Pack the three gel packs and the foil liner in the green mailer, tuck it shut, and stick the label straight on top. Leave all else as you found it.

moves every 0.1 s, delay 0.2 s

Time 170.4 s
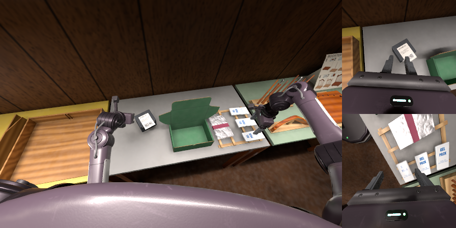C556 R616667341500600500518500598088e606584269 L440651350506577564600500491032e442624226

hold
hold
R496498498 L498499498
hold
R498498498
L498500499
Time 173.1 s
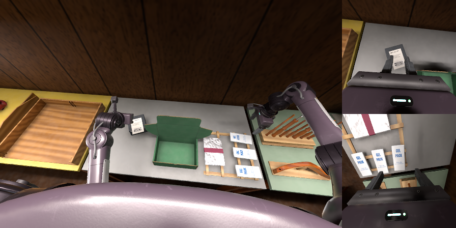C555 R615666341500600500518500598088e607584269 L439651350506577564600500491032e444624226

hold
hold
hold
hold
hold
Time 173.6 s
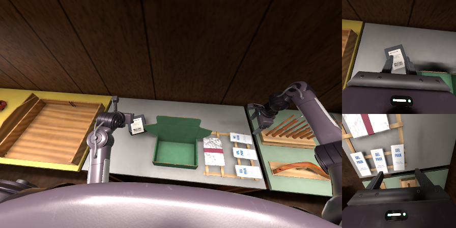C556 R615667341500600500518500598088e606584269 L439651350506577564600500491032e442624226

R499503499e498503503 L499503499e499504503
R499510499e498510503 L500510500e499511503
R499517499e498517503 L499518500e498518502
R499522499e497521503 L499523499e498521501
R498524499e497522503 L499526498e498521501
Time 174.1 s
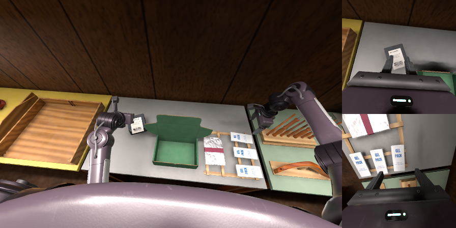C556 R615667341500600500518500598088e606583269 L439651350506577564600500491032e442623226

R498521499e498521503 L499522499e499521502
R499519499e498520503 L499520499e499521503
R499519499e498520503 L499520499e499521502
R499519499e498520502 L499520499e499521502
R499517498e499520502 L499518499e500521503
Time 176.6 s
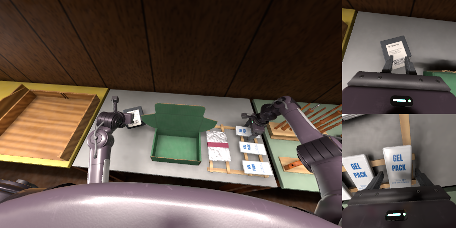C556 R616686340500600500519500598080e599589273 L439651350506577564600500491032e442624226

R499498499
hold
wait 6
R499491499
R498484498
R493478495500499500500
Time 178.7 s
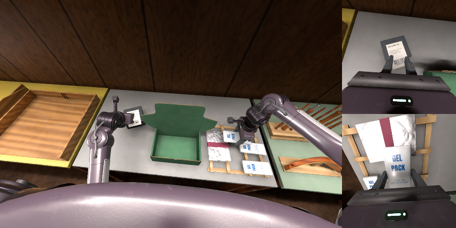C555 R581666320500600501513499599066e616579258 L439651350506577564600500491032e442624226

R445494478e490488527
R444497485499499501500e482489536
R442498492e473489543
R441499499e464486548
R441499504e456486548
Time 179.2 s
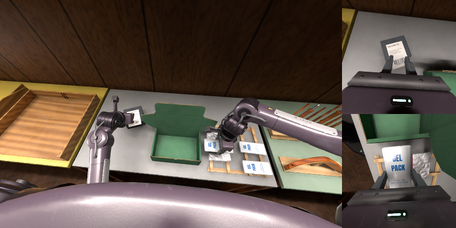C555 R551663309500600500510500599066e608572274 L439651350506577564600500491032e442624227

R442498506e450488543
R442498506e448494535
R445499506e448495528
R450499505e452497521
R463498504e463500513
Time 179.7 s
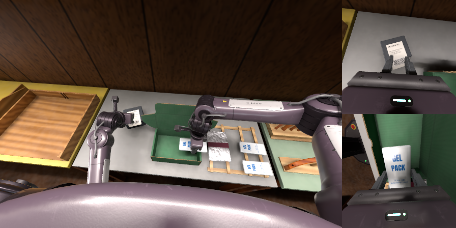C556 R516663312500600500510500599066e582566296 L440651350506577564600500491032e443624226

R477499502
R490499500
R498499499
hold
hold
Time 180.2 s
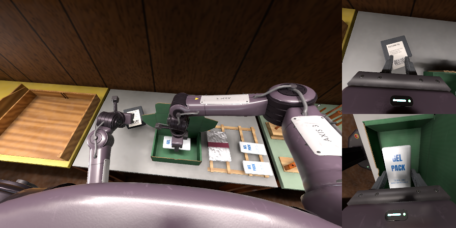C556 R504663313500600500510500599066e571566299 L440651350506577564600500491032e443624226

hold
hold
R501500499
R502500499
hold
hold
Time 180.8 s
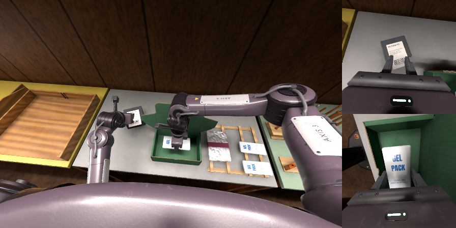C556 R504663314500600500510500600066e571567299 L440651350506577564600500491032e443624226

R501499499
hold
R500502499
R499507500
R497515500
R494524501
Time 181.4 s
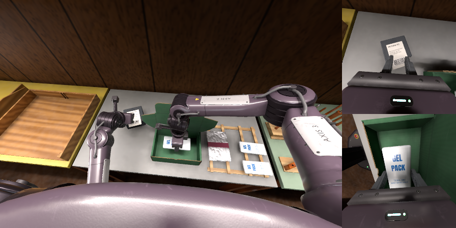C556 R504665314500600500510500600066e571567299 L440651350506577564600500491032e443624226

R493531502
R493534502501501499500
R495532501
R497527500
R499520500
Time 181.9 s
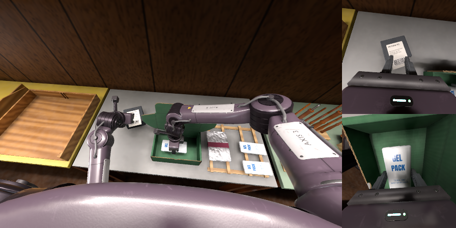C556 R501682315501600500511500599066e563577298 L440651350506577564600500491032e443624226

R500511499
R500505499500500500522
R501502499
hold
hold
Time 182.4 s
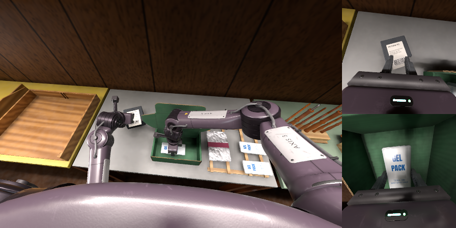C556 R501688315501600500511500599073e561580297 L440651350506577564600500491032e443624226

hold
hold
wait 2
R502491499
R503482498e507488504
R505470497e512482505
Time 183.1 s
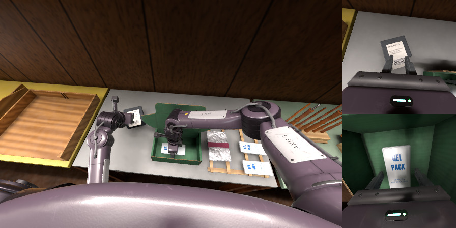C556 R501686315501600500511500599088e562580297 L440651350506577564600500491032e443624226

R508460496e518477505
R514457494
R520461491500500500500
R531472487
R543485482
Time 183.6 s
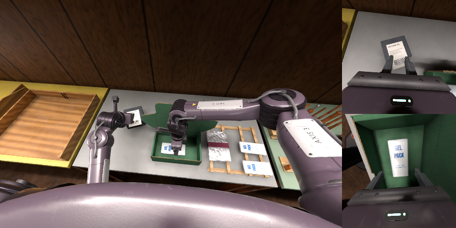C556 R507667313500600501511499599088e573568299 L440651350506577564600500491032e443624226

R551494478
R555498477e550490475
R556500476
R556500476
R557500477
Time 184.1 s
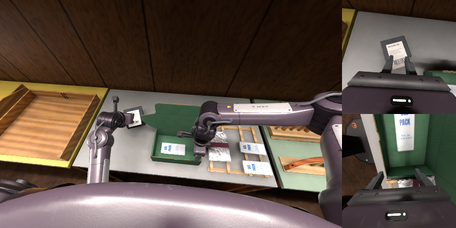C556 R534663302500600501511499599088e599563286 L439651350506577564600500491032e443624226

R557501480
R558502485
R559503490e530489449
R560503492500499500500e523488450
R560503493
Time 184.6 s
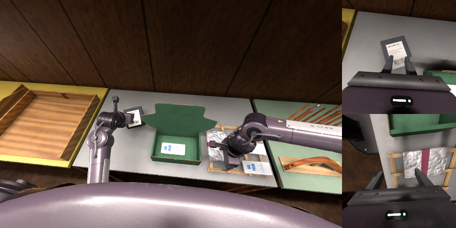C555 R569664292500600500511500599088e621558259 L439651350506577564600500491032e442624227

R559503493
R559503494
R557503494500499499500
R551502494
R538501496
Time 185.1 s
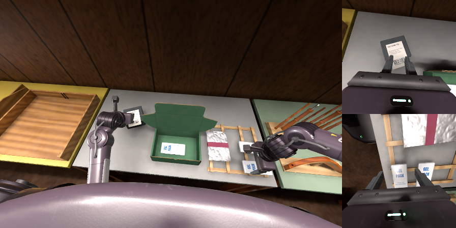C555 R599666289500600500509500600088e627554235 L439651350506577564600500491032e442624227

R524501497
R510500498
R502499499
hold
hold
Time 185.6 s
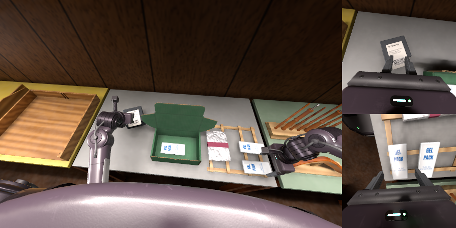C555 R611667288500600500509500600088e627554229 L439651350506577564600500491032e442624227

hold
hold
R498499499
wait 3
R498505500
R498513500
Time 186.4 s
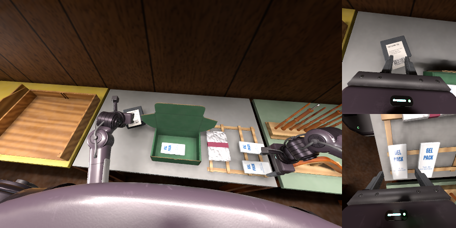C555 R611667288501600500509500600088e627554229 L439651350506577564600500491032e442624227

R498522500
R497529499500499501500
R497529499
R498525499
R499518499
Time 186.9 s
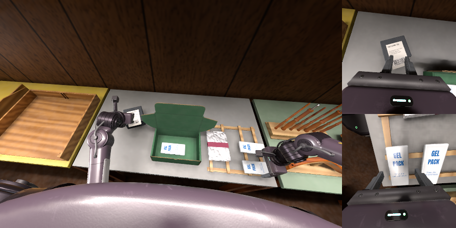C555 R610680288500600500508500600088e626557237 L439651350506577564600500491032e442624227

R499510499
R499504499
hold
hold
R499498499500500500475
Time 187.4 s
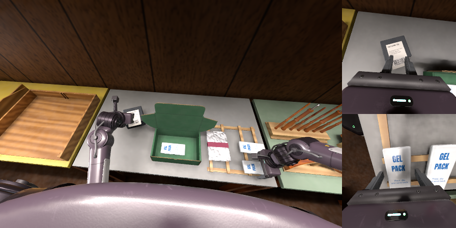C555 R610685288500600500508500600088e626559241 L439651350506577564600500491032e442624227

hold
hold
hold
hold
hold
hold
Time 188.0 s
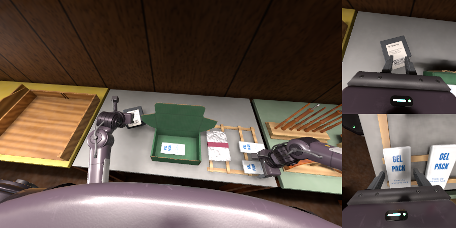C555 R610685288499600500508500600066e626559241 L439651350506577564600500491032e442624227

hold
R499493499
R498486500
R492478501
R484472501
R469475502
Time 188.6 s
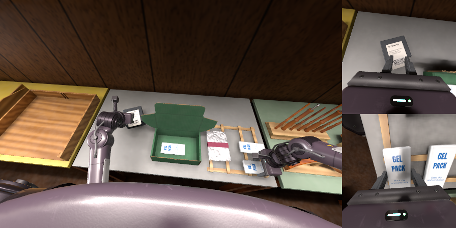C555 R609681288499600500508500600066e626557238 L439651350506577564600500491032e442624227

R455480504
R446484504499501499500
R442486505e494504533
R440487505e490505539
R441487505e486505543
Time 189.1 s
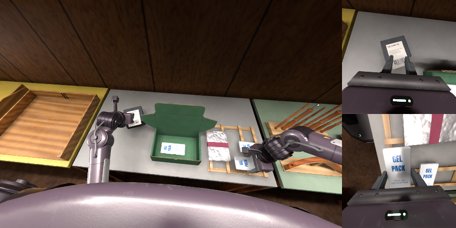C555 R588670290500600500509500600066e625558245 L439651350506577564600500491032e442624227

R441488505500501501500e481507545
R441488507e475508548
R441491510
R442493514
R443496518
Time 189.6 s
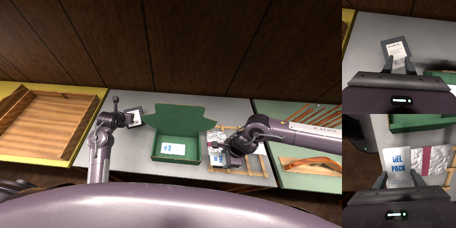C555 R555664294500600500510500600066e614562271 L439651350506577564600500491032e442624227

R444498521
R444499521e449507538
R444499521e447505533
R447499521e448503527
R452499518e451496522
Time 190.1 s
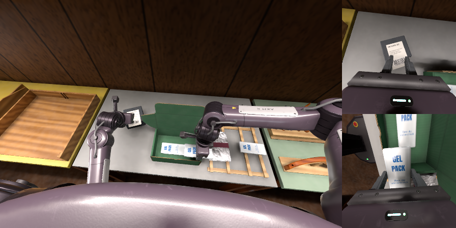C556 R524663305500600499510501599066e588567293 L439651350506577564600500491032e442624226

R464498514e462493515 L500499499
R478498509e475497508
R490499503
hold
hold
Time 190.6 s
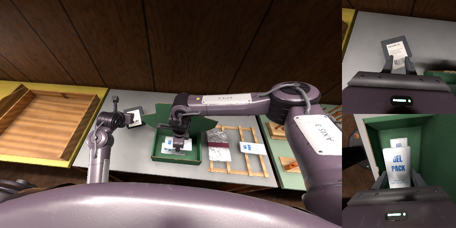C556 R504662314500600500510501599066e571565300 L440651350506577564600500491032e443624226

hold
hold
hold
R501499499
R502500499
hold
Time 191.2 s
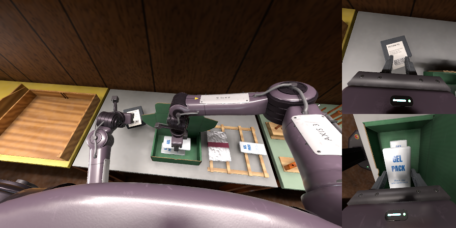C556 R504663314500600500510500599066e571565300 L440651350506577564600500491032e443624226

R501499499
hold
hold
R499504499
R498510500
R495518501
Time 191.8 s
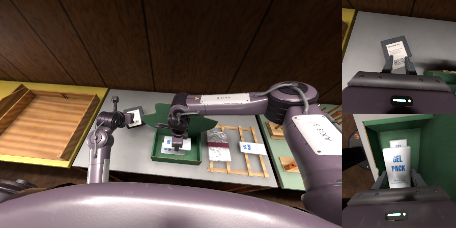C556 R504663314500600500510500599066e571566300 L440651350506577564600500491032e443624226

R494525502501501499500
R493529501
R494529501
R497525500
R498519500
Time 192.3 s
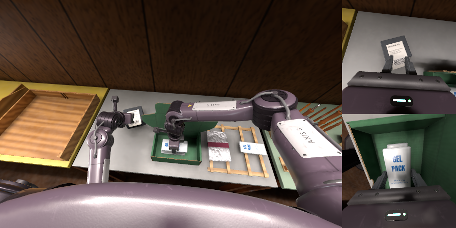C556 R501679315501600500511500599066e564574299 L440651350506577564600500491032e443624226

R500512499
R501507499500500500522
hold
R500500499
hold
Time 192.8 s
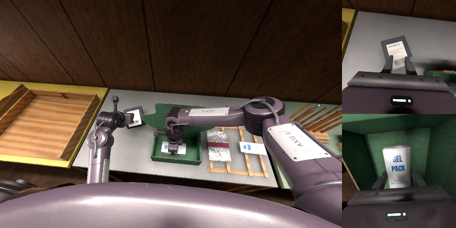C556 R500684315501600500511500599066e561577298 L440651350506577564600500491032e443624226

hold
hold
hold
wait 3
R502492498
R504483498e506488503
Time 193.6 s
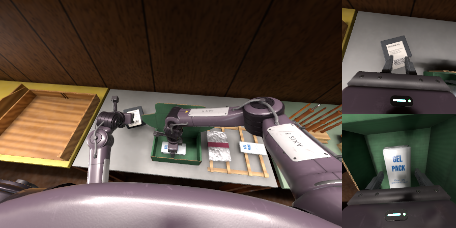C556 R500684315501600500511500599088e561577298 L440651350506577564600500491032e443624226

R506471498
R510462496
R518462495
R527467495
R539479494
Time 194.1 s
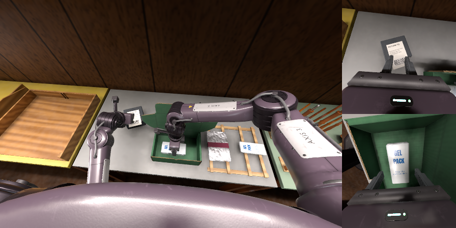C556 R504671314500600500511500599088e570569299 L440651350506577564600500491032e443624226

R550490492e545486486
R556496492e549487480
R558499492e549491474
R559500491e546491470
R559500493e542491467
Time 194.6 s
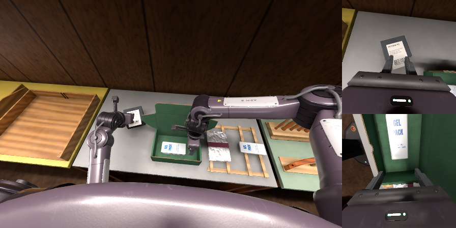C556 R532663310500600500511500599088e595561290 L439651350506577564600500491032e443624226

R558500498e537491466
R557500503e530491468
R556500509e524492471
R556500511e519493474
R557502509500501500500e516496475
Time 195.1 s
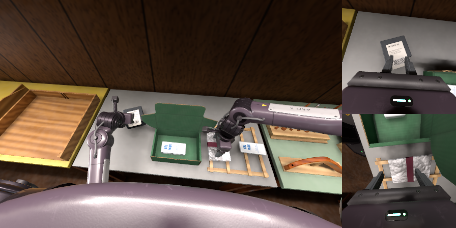C555 R564663311500600500511500599088e614556271 L439651350506577564600500491032e442624227

R558503506e514496476
R558504502500501500500
R557504501501502499500
R554504501
R549503501500501500500
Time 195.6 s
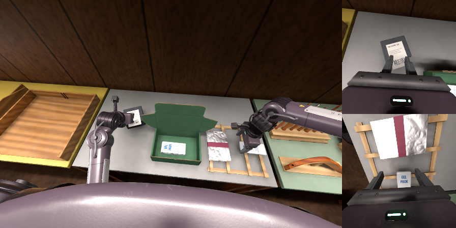C555 R596665314500600500513500599088e622554257 L439650350506577564600500491032e442624227

R537502500
R523501500500501499500
R510500500
hold
hold
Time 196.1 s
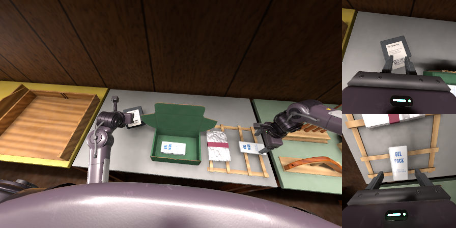C555 R614667314500600500514500599088e623555253 L439651350506577564600500491032e442624227

hold
hold
hold
R498498499
hold
hold
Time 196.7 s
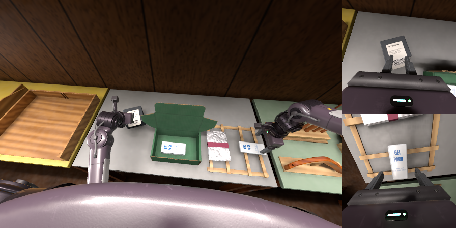C555 R614666314500600500514500599088e623555253 L439650350506577564600500491032e442624227

hold
R498505499
R498513499e496501510
R498523500500499500500e494507513
R498529500e493513514
R498530499e492513514
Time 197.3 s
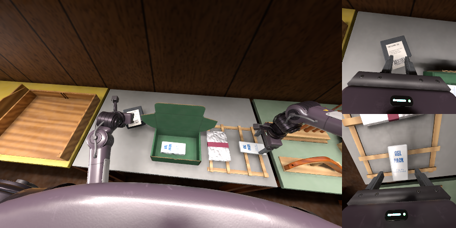C555 R614671314500600500514500599088e622556257 L439651350506577564600500491032e442624227

R498525499
R498517499
R499510499
R499504499
R499500499500500501500
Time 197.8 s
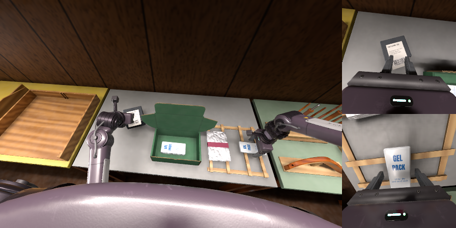C556 R613685314500600500513500599088e618562262 L439651350506577564600500491032e442624226

hold
R500498499500500500475
R499499499
hold
hold
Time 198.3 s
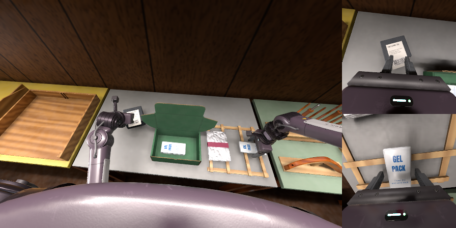C555 R613685314499600500513500599088e618562262 L439651350506577564600500491032e442624226

hold
hold
hold
hold
R500492499
R498485499
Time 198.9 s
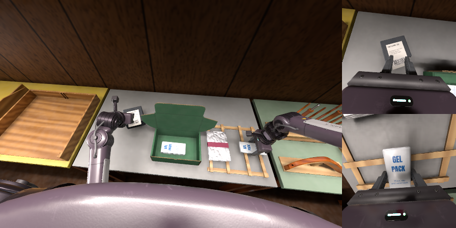C555 R613685314500600500513500599066e618562262 L439651350506577564600500491032e442624226

R492477500
R483471499
R469472498500499500500
R455477497
R446481497500499500500e496494510
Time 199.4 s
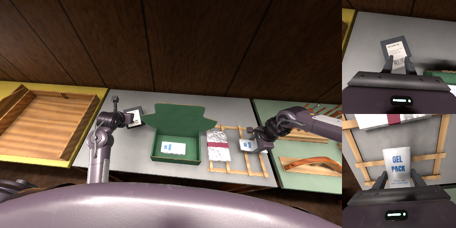C555 R603672314499600500513500599066e621557258 L439651350506577564600500491032e442624227

R442483497500499500500e491496519
R441484497500499500500e489497522
R441485495500499500500e487502523
R442488491500499500500e485504524
R442493487e482503527
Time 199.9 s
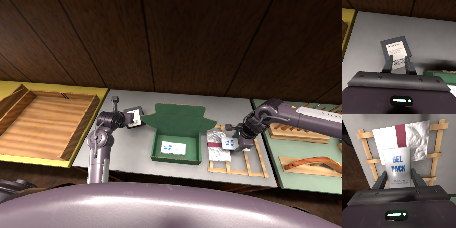C556 R571664312500600500511500599066e617556266 L439651350506577564600500491032e442624226

R442496488
R442498492
R440499498
R439499503
R439499505e452509534
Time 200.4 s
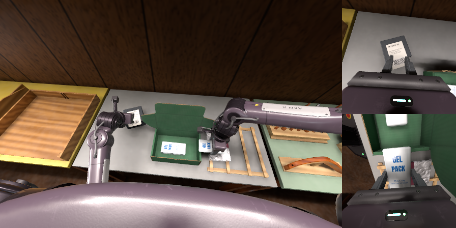C555 R542663309500600500511500599066e603560283 L439651350506577564600500491032e442624226

R440499506e450506530
R444499506
R448499505
R461498504
R476499502
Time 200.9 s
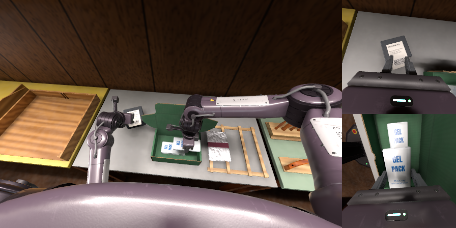C556 R509663313500600500511500599066e577565298 L440651350506577564600500491032e443624226

R490499501
hold
hold
R501499499
hold
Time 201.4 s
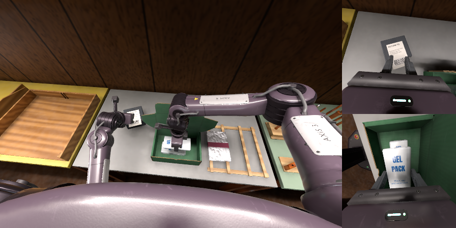C556 R504663314500600500511500599066e571566300 L440651350506577564600500491032e443624226

hold
R501499499
R502499499
hold
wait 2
R498505499
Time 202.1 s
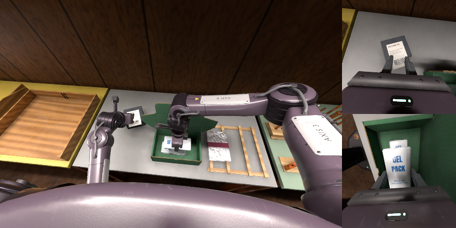C556 R505663314500600500511500599066e571566300 L440651350506577564600500491032e443624226

R496513500
R493523502
R492529503
R493529501
R496525500e486511499
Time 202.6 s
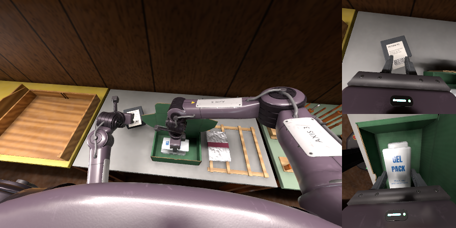C556 R502673315500600500510500599066e566571299 L440651350506577564600500491032e443624226

R499517499
R500509500500499500522
hold
R500500499
hold
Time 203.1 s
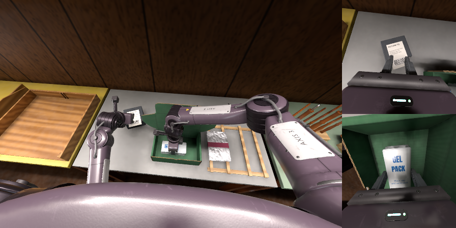C556 R501681315500600500510500600071e562575299 L440651350506577564600500491032e443624226

hold
hold
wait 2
R502495498
R504488498
R506480498
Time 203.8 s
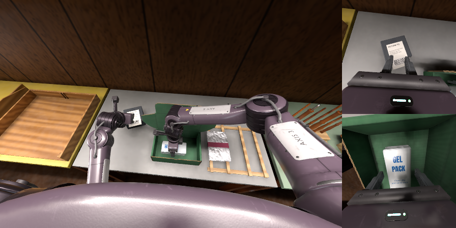C556 R501681315500600500510500600088e563575299 L440651350506577564600500491032e443624226

R507473497
R507470497
R508471497
R506478497
R504486498
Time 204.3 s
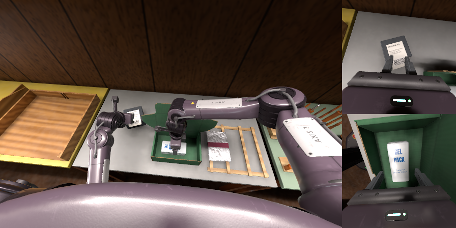C556 R504665314500600500510500600088e570568300 L440651350506577564600500491032e443624226

R502493499
hold
hold
B499500500
B491500500
B475500499
